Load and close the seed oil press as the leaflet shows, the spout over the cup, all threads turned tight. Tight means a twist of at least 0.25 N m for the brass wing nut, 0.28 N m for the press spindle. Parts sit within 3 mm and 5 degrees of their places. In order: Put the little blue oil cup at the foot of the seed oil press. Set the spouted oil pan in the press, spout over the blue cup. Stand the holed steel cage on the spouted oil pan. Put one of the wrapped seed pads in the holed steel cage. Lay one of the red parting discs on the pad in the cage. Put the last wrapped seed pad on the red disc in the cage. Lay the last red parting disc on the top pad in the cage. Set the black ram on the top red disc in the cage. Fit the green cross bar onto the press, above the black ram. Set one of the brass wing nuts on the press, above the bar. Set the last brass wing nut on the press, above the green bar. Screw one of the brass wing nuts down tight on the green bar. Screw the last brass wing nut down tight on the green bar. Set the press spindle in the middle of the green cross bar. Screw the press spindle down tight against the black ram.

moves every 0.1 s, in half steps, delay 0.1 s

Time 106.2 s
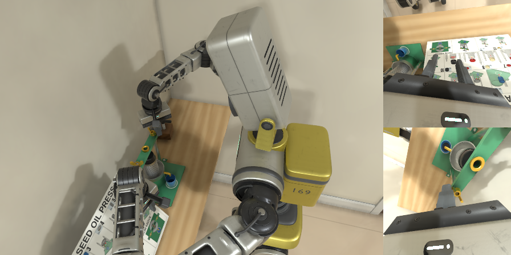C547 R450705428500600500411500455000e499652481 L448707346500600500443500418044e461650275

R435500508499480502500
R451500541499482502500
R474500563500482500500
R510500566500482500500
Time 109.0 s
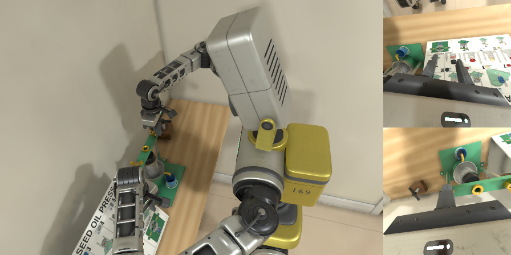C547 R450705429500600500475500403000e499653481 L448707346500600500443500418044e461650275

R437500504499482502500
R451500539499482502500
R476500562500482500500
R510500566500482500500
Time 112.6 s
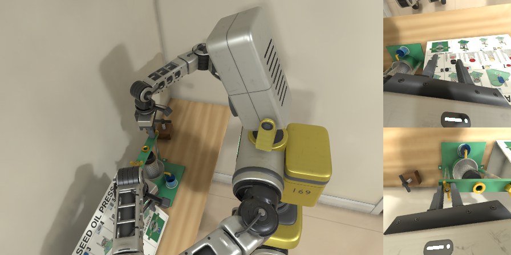C547 R445708432500600500485500401018e498654480 L448707346500600500443500418044e461650275

R499500502500588500500
R499500502500588500500
R499502502500582500500
R500502500500552500500
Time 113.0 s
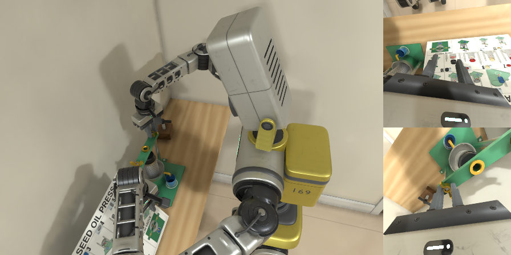C547 R444707432500600500427499431019e498654480 L448707346500600500443500418044e461650275

hold
R500502500500506500500
hold
hold
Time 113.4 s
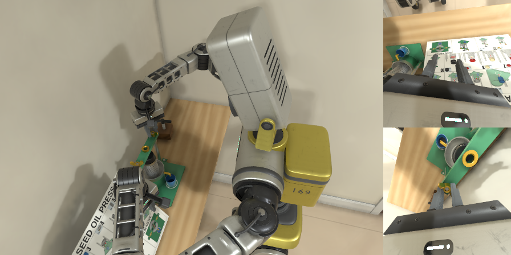C547 R444707432500600500414500449018e498654480 L448707346500600500443500418044e461650275

R500502500500502500526
hold
R500502500
hold
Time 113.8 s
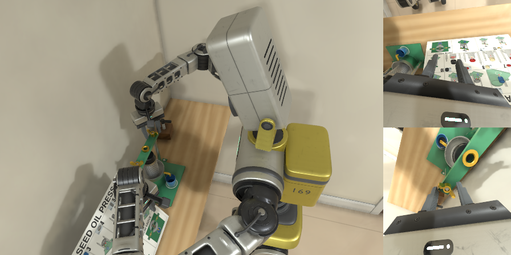C547 R445708432500600500414500449044e498654480 L448707346500600500443500418044e461650275

R500494500
R500464500
R499438506500498500500
R500440524500488500500
R501464547500476500500
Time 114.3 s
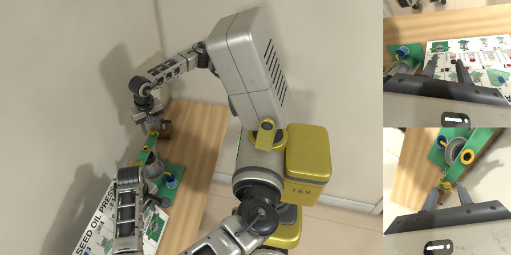C547 R444701432500600500414500449044e498651480 L448707346500600500443500418044e461650275

R502506569500464500500e533500528
R501546584500456500500
R501562590500454500500
R501566590500454500500
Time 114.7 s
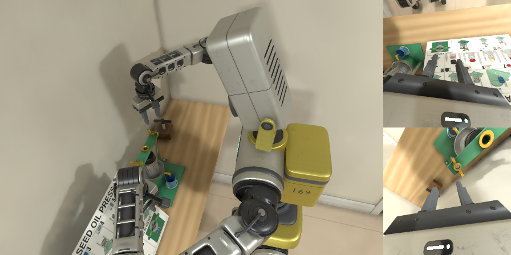C547 R445701447500600500430500429044e505651486 L448707346500600500443500418044e461650275

R502566589500452500500
R502568589500452500500
R500568588502454501500
R500568581502456501500
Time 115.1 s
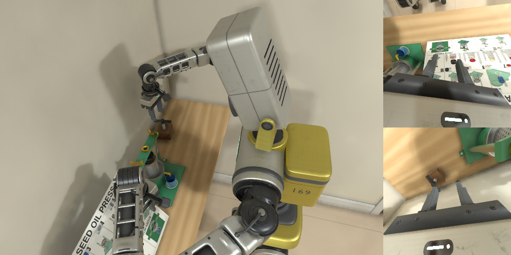C547 R445716467500600499459499409044e513659491 L448707346500600500443500418044e461650275

R501568562500466500500
R500562539500478500500
R500538520
hold
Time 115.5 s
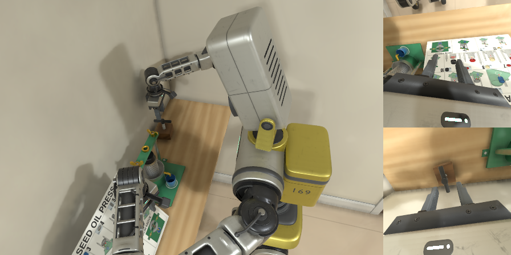C547 R446730481500600499483499401044e516664493 L448707346500600500443500418044e461650275

hold
hold
hold
hold
R500512500
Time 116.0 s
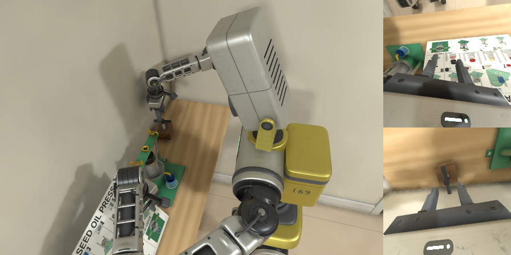C547 R446732481500600500484500401044e516665493 L448707346500600500443500418044e461650275

R502526501
R502534501
R502536501
R501532498
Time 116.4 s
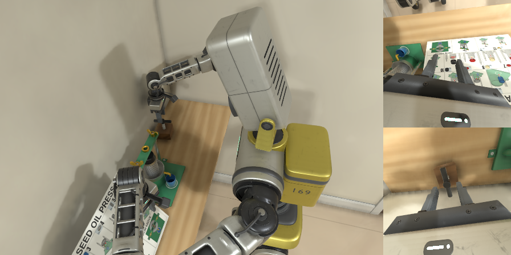C547 R446737481500600500484500401044e516667492 L448707346500600500443500418044e461650275

R500524500
R500516500
R500508500
hold
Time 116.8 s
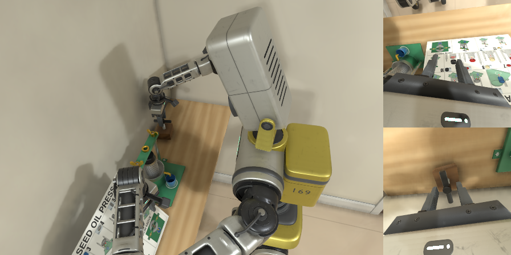C547 R446742481500600500484500401044e515669492 L448707346500600500443500418044e461650275

hold
R500500500500500500460
R500500500500500500460
R500500500500500500467
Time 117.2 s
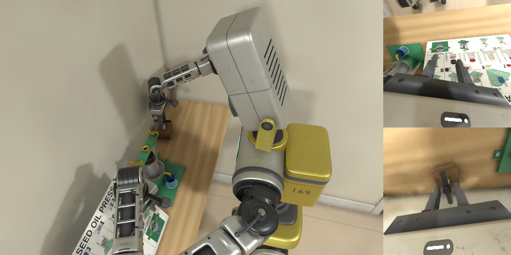C547 R446742481500600500484500401020e515669492 L448707346500600500443500418044e461650275

hold
R500496500
R500488500
R500478500
R500468500
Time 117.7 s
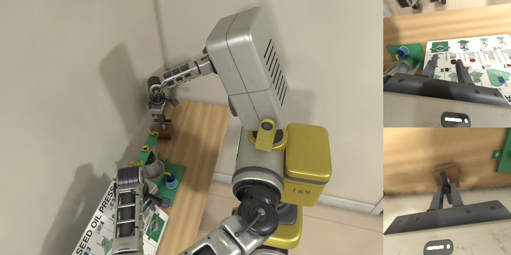C547 R446741481500600500484500401019e515669492 L448707346500600500443500418044e461650275

R500462500
R500462500
R500468500e499484502
R500478500e497482501
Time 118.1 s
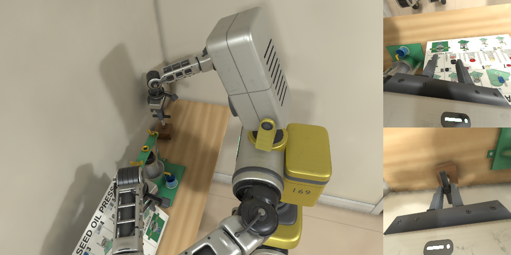C547 R446733481500600500484500401019e516666493 L448707346500600500443500418044e461650275

R500488500e502494501
hold
hold
hold
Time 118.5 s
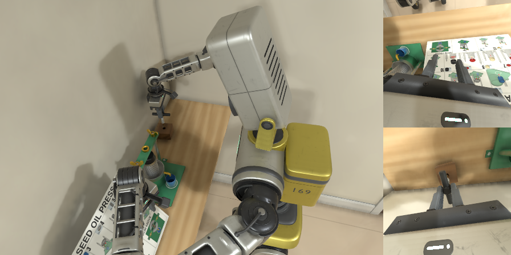C547 R446731482500600500484500401019e516664493 L448707346500600500443500418044e461650275

hold
R506472481 L500500500
R514444460500502500500
R518426447500504500500
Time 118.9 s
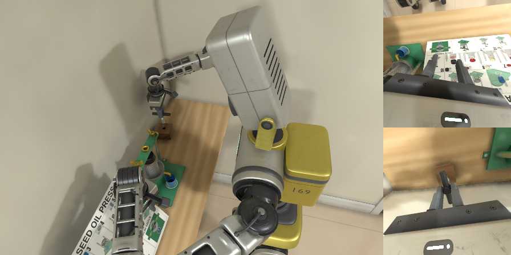C547 R447727479500600500484500401019e517664493 L448707346500600500443500418044e461650275

R520418441500504500500
R521414439500504500500
R522414437e495462496
R522414437498504499500
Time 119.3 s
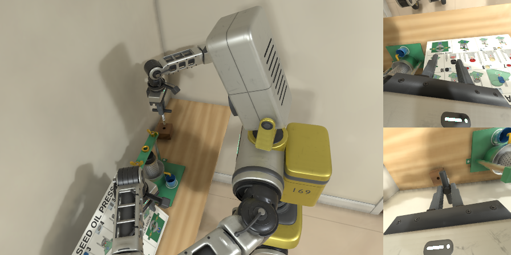C547 R451709466499600500481500402019e518658494 L448707346500600500443500418044e461650275

R520414437
R519416434501504498500
R514420430501504498500
R501428424500506500500
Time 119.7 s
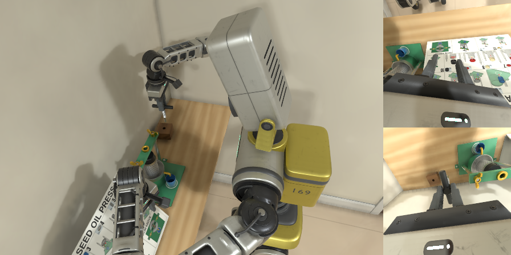C547 R456690451500600500478500402019e515650492 L448707346500600500443500418044e461651275

R487438417
R471456410498504499500
R456474408498504499500e434472437
R445494409500504500500e434478428
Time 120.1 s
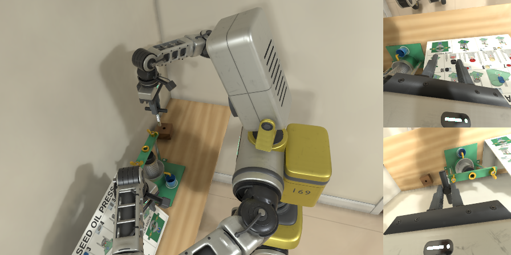C547 R451678432500600500475500403019e503642482 L448707346500600500443500418044e461651275

R442506415499504502500
R452522432499504502500
R466532454
R484524477
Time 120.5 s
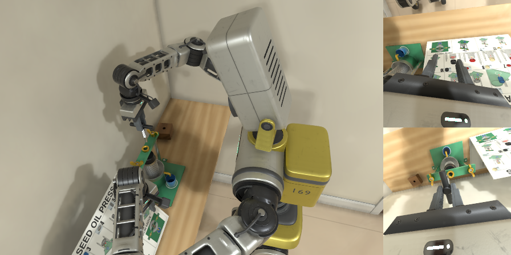C547 R440681415500600500472500404019e490640467 L448707346500600500443500418044e461650275

R496508494
R500500500
hold
hold
R501504503
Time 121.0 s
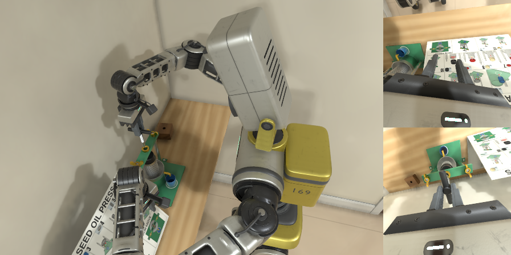C547 R439683414500600500472500404019e488641465 L448707346500600500443500418044e461650275

R501510503
R501514503
R499516502
R500516500500502500500
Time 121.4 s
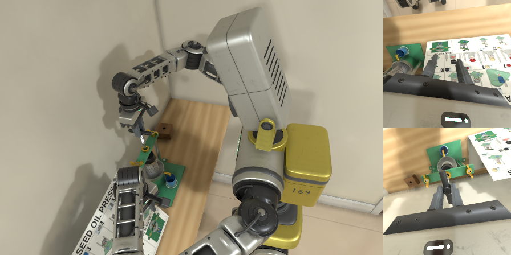C547 R439686414500600500472500404019e488642466 L448707346500600500443500418044e461650275

R500514500
R500508500
R500504500
hold
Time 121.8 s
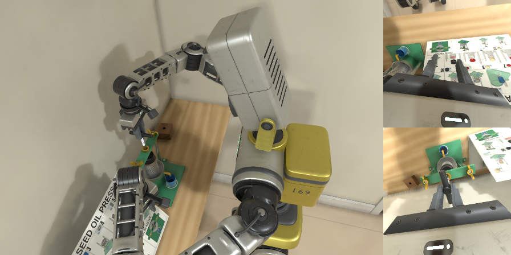C547 R439688414500600500471500404019e488644466 L448707346500600500443500418044e461650275

hold
hold
R500510500
R502520501
R502524501
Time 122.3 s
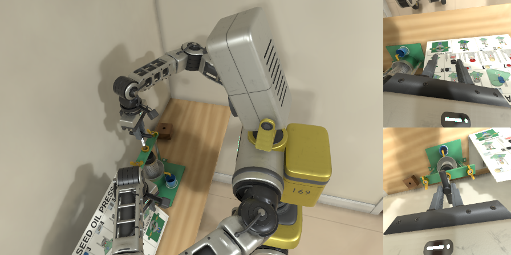C547 R439689414500600500471500404019e488644466 L448707346500600500443500418044e461650275

R500520500
R498514499
R500506500500506500500
R499502502500544500500
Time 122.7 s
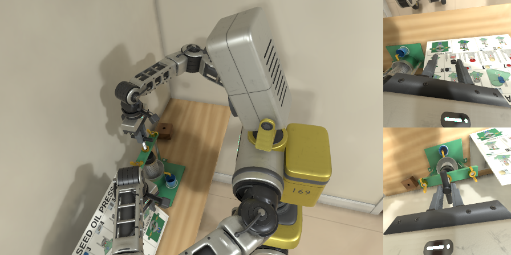C547 R439694414500600500471500404019e488646467 L448707346500600500443500418044e461650275

R499502502500582500500
R499502502500600500500e501488498
R499502502500602500500
R499502502500602500500
